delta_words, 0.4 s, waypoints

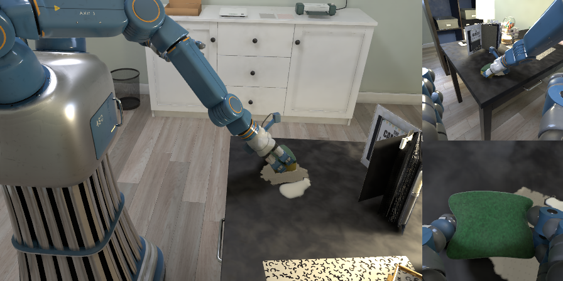R 195 570 837, 71 70 8, 19 -9 -98, 69, tips 0 -47 116, 16 45 117, -14 46 118. L -84 346 1070, 76 13 -64, -63 -8 -77, 115, tips 0 72 116, 15 -71 117, -15 -71 117. Camera 1357, 0 53 85, 100 0 0

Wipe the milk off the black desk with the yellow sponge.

R right 1 down 1 near 47 tipaway 0 close 15t500502500i499498500m499495500 L right 0
